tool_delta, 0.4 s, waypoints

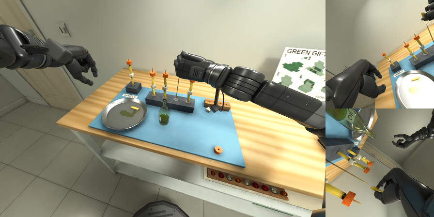R 79 167 422, -9 6 99, -100 -3 -9, 1, tips 15 35 125, 16 57 126, 7 44 72, -10 40 64, -21 39 59. L -231 184 331, 1 94 34, -14 34 -93, 10, tips 15 -29 125, 15 -64 126, 6 -44 74, -10 -40 66, -22 -39 59. Base. Head -8 35. Camera 409, 2 70 72, 100 -2 0

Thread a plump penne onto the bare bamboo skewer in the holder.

R519502501500500501499t500504499i501497499m500500500r500500500l500500500 L500500500500500500501t500500500i500500500m500500500r500500499l500500500 B500500500
